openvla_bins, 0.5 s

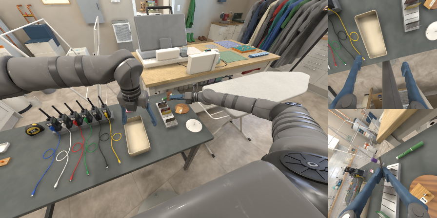R 56 -84 794, -84 -4 54, 53 12 84, 0. L -109 57 493, 0 69 72, 100 4 -4, 124. Camera 628, 0 -69 -72

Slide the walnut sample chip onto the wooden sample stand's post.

138 136 126 105 136 197 0 128 128 128 128 128 128 255
